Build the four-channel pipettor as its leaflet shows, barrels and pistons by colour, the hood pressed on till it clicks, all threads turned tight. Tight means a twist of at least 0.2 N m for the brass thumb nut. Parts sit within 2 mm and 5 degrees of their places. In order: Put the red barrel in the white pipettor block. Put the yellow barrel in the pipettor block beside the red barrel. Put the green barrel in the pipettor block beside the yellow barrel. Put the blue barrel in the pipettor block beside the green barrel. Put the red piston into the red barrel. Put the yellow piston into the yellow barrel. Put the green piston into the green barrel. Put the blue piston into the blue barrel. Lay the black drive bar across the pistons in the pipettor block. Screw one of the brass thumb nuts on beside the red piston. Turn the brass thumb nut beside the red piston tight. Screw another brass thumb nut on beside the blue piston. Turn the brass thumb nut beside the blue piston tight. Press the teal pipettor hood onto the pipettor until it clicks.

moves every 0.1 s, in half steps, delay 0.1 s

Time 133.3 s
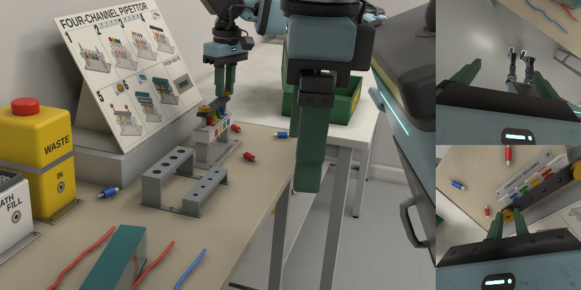C522 R509592562500600499412499453024e585547557 L521547363500600500511500599110e549498291

R502500499502612499500
R500500500502614499500
R500500500502614499500
R500500500502612499500
R500498500502612499500
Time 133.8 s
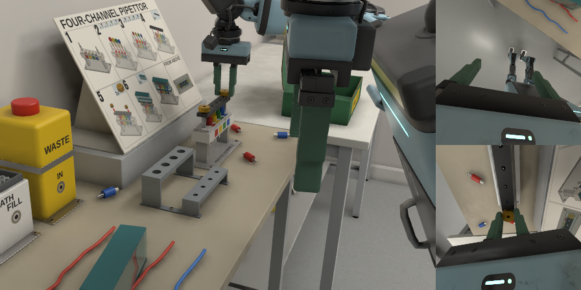C522 R509592562500600500410500543024e585546557 L521547363500600501511500599110e549498291

R500498500502614499500
R500498500503604501500
R500498500503566501500
hold
R500498500500504500500
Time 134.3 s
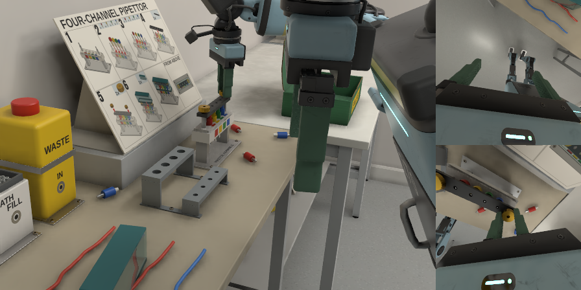C522 R509592562500600500470500595024e585547557 L521547363500600500511500599110e549498291

hold
hold
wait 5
R500498500500500500510
hold
hold
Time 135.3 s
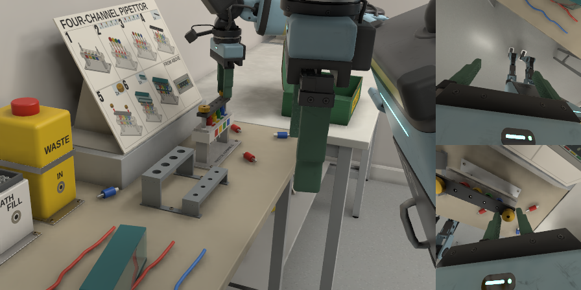C522 R509592562500600500470500595034e585547557 L521547363500600500511500599110e549498291

R500500500
R500500500500476500500
R500500500500436500500
R502500499500408500500
R500500500500398500500
R500500500499394498500
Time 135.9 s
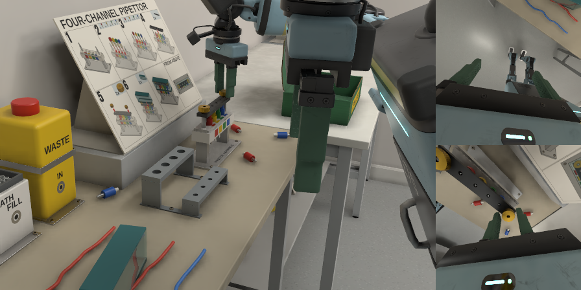C522 R509592562500600500428500570034e585547557 L521547363500600500511500599110e549498291

R500500500499396498500
R499500498500396500500
R500500500498394501500
R500500500497396499500
R500500500499396498500
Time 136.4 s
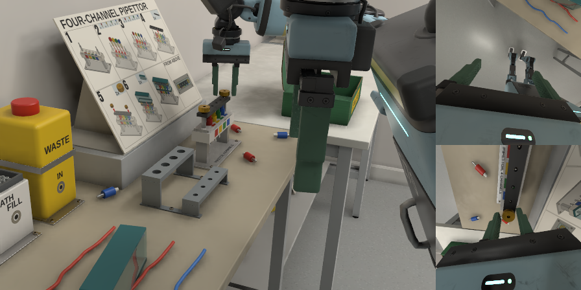C522 R509592562500600500402500481034e585548557 L521547363500600500511500599110e549498291

R500500500500396500500e498496501
R500500500500394500500
R500500500500396500500
R500502500499396498500
R500500500497396499500
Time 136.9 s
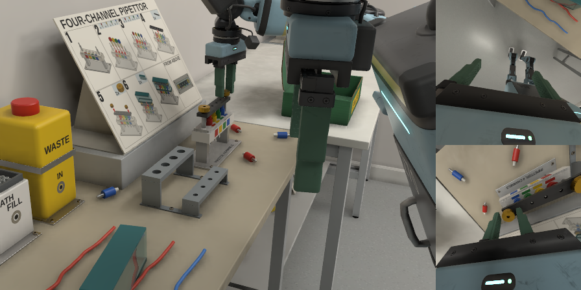C522 R509592562500600500460500408034e585547557 L521547363500600500511500599110e549498290

R500500500497396499500
R500500500500396500500
R500500500500396500500e500494500 Le500502500
R500500500499396498500
R500498500497396499500
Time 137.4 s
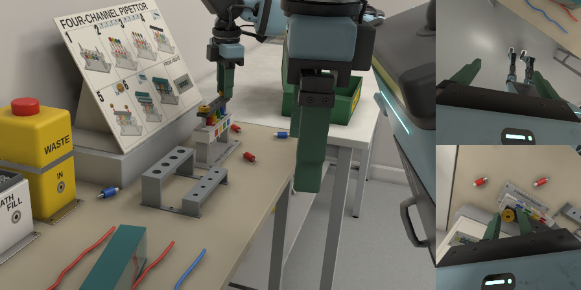C522 R509592562500600500552500415034e585547557 L521547363500600500511500599110e549498290

R500500500497394499500
R500500500498396501500
R500500500500396500500
R500500500499394498500
R500500500499396498500
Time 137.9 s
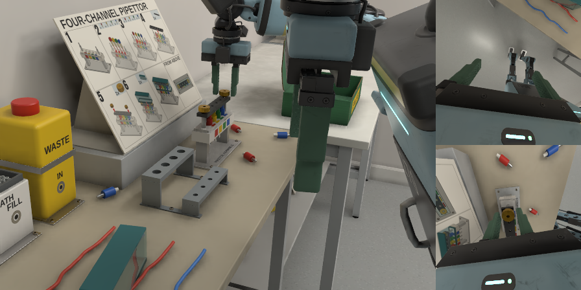C522 R509592562500600500600500495034e585547557 L521547363500600501511500599110e549498290

R500500500499396498500
R500500500500420500500
R500500500500460500500
hold
hold
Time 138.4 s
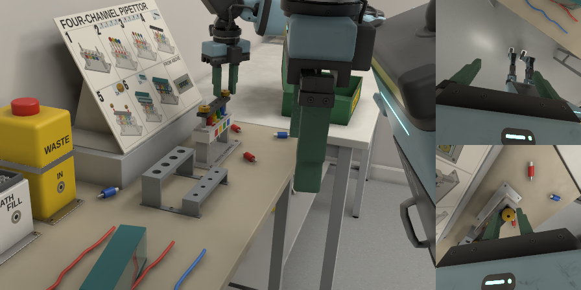C522 R509592562500600500582500557034e585548557 L521547363500600500511500599110e549498290

hold
hold
hold
R500502500
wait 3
R500500500500500500466
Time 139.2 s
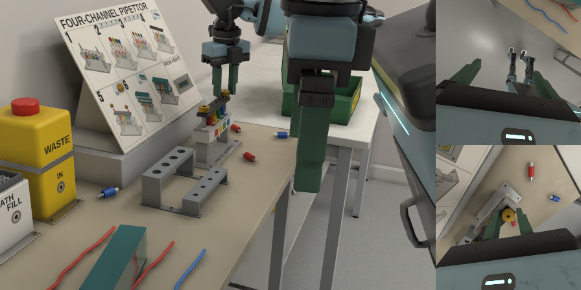C522 R509592562500600500582500557034e585548557 L521547363500600500511500599110e549498291

hold
hold
hold
R500500500500524500500
R500500500500568500500
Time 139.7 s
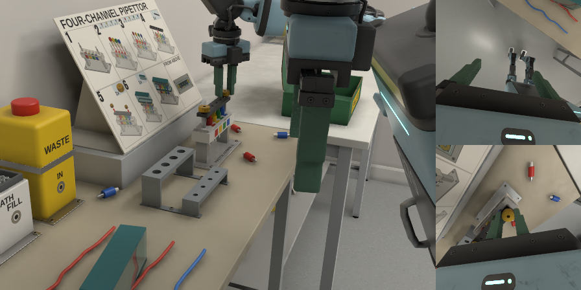C522 R509592562500600500586500551024e585548557 L521547363500600500511500599110e549498291

R500500500501600502500
R500500500501612502500
R500500500501612502500
R500500500503612501500
R501500502503614501500
